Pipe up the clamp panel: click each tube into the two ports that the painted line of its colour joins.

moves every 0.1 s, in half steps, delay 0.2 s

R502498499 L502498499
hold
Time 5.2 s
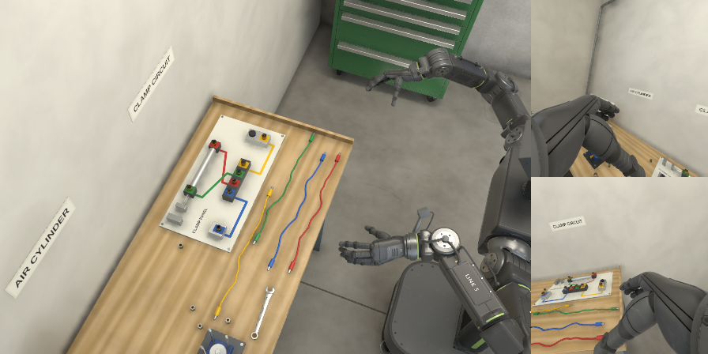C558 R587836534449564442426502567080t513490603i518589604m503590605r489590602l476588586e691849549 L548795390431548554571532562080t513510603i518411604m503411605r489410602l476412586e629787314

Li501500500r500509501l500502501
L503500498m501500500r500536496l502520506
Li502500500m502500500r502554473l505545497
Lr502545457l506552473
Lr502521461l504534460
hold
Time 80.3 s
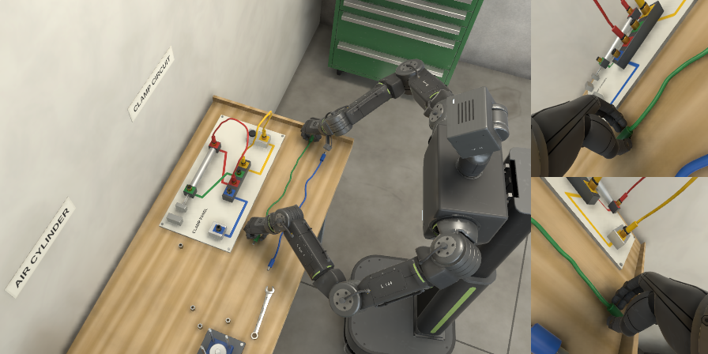C558 R535898537508598518411499545016t512525604i520554606m506552605r492534555l482533550e617839556 L486898440490598483590501456016t512475604i520446606m506447605r492466556l482467550e551854372

Rt500504500i500493499m500495500 Lt500496500i500506500m500505500
Rt500499500i500493499m499500499 Lt500501500i500507500m500500499
Rt500503499i499497499m499497499 Lt500498499i500503499m500502499
Rt501511496i498496498m499495497r500500499l500500499 Lt501490497i499505498m499504498r500500499l500500499
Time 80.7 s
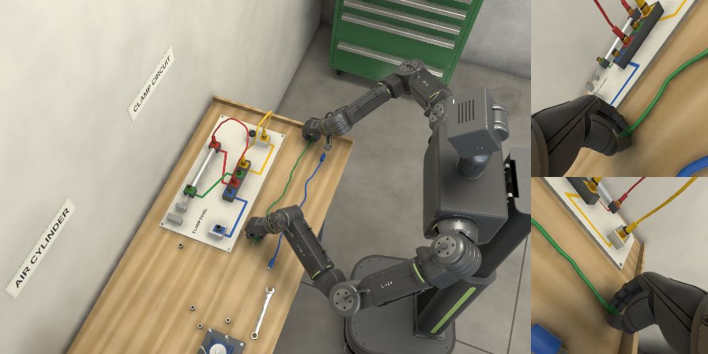C558 R535897537508598518411499545010t512525605i521548606m506548606r492534555l482533550e617839556 L486897440490598483590501456011t512474605i520450606m506450606r492466556l482467550e551854372

Rt502519494i498494497m500492497r500500497l500500498 Lt502482494i499507496m499508497r500500497l500500498
Rt503519493i498492497m500492496l501500498 Lt502480493i498509496m499509496
Rl501500498 Ll501500498
R502500499m499491496r500500498l501500498 Lr500500498l501500498
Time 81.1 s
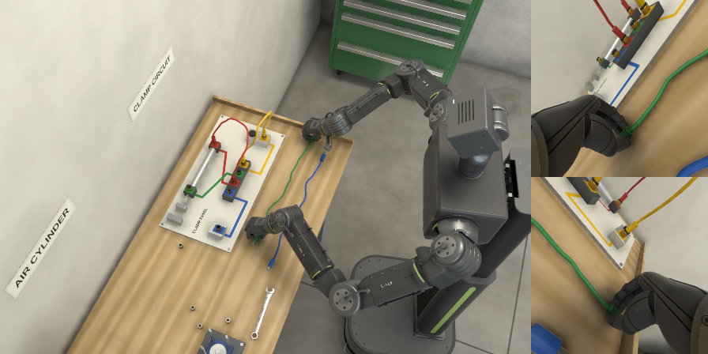C558 R535898537508598518411499545008t512527604i520548605m505548605r492534553l482533549e617839556 L486898440490598483590501456008t512472604i520451605m505451605r492466554l482467549e551854372

Rt502517494r500500498 Lr500500498
Rr500500498l500500498 Lr500500498l500500498
hold
Rr500500498l500500498 Lr500500498l500500498
R502498499 L502498496
R502492499 L502494496
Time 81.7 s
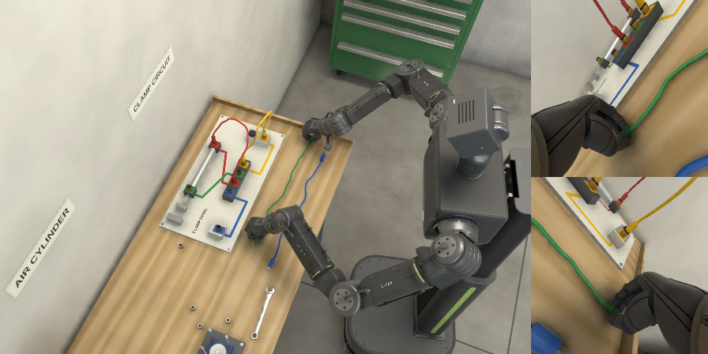C558 R535898537508598518411499545008t512527604i519548605m505548605r492534549l482533545e617839556 L486898440490598483590501456008t512472604i519451605m505451605r492466550l482467545e551854372

R500484493496500501500r500501499l500501499 L499484496503500498500m500509496r500499498l500499499
R497474481492500503500 L500472493508500494500
R494466463484500506500 L498464487515498490500
R491460443478502510500 L497458481523498487500
R487458427471502515500m499492496r499501499l500501499e489500498 L494458477529498485500
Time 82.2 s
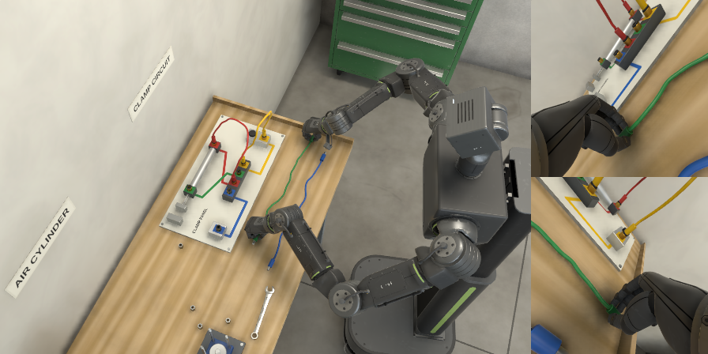C558 R535896536508598516411500545008t512527604i519548605m505547605r492534548l482534544e617838557 L486895439492598485590501456008t512472604i519451605m505451605r492466548l482466544e551854371

R484460415466502518500 L492460474535496484500
R484462407462502518500 L493462471538496482500r499499499l500499499
R481464404460502520500 L492464470540496480500
R483464403461502521500 L492464470541496482500
